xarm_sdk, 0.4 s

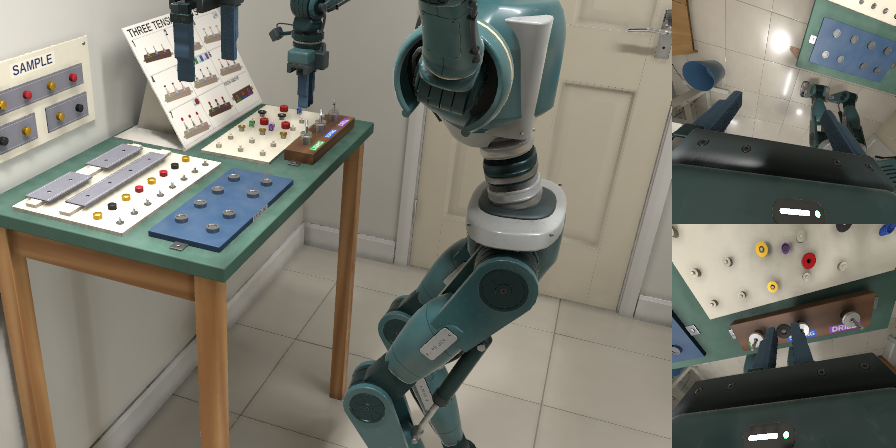R 423 -154 962, 0 0 -100, -3 -100 0, 20. L 333 464 1205, 0 0 -100, 0 -100 0, 110. Base. Camera -126 1332 1466, 26 -85 -45, -95 -32 5
right.set_servo_cartesian([422.7, -153.7, 962.4, 179.7, 0.1, -1.7])
right.set_gripper_position(155)
left.set_servo_cartesian([332.8, 464.4, 1205.3, -179.9, -0.1, 0.1])
left.set_gripper_position(850)
base.move(0.0, 0.0, 0.0)

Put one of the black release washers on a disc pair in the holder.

right.set_servo_cartesian([397.0, -96.9, 958.7, 180.0, 0.3, -1.6])
right.set_gripper_position(125)
left.set_servo_cartesian([332.9, 464.4, 1205.1, -180.0, -0.1, 0.1])
base.move(0.0, -0.2, 0.0)
